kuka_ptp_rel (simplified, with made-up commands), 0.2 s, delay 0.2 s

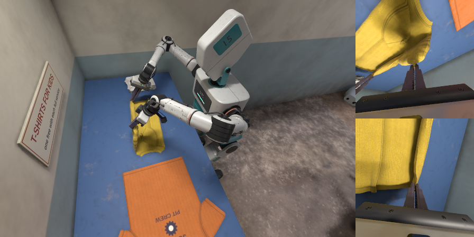R joints 121 57 -117 118 -103 69 -22, 525 -266 58, 50 -4 -87, 86 -7 50, 4. L joints 131 24 -119 100 99 -48 40, 562 30 141, 52 -28 -81, 54 84 6, 4. Torso joints 206. Base. Camera 564 619 858, -27 -60 -76, -94 33 8

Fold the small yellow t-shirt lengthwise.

R: PTP_REL {A1 -0.84, A2 -0.71, A3 0.02, A4 -1.56, A5 -0.14, A6 -0.73, A7 -0.60}
R: GRIP(0.0)
L: PTP_REL {A1 -1.57, A2 -0.66, A3 -0.20, A4 -1.71, A5 -0.54, A6 0.63, A7 -0.71}
L: GRIP(6.1)
